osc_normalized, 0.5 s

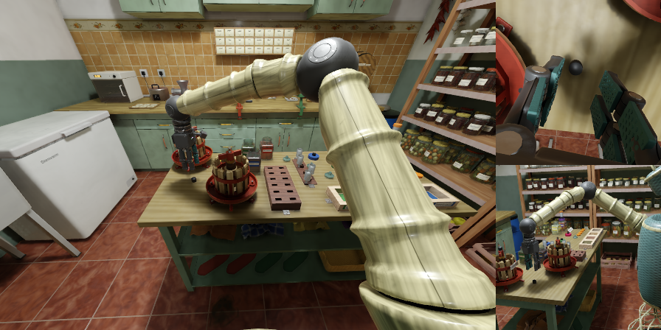R 778 136 105, -1 -1 -100, -97 26 1, 42. Base. Head -9 33. Camera 138 -14 488, 83 -13 -54, -16 -99 0

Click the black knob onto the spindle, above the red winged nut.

[0.018, 0.024, -0.193, 0.003, -0.003, -0.033, 0.24, 0.000, 0.000, 0.000, 0.000, 0.000]
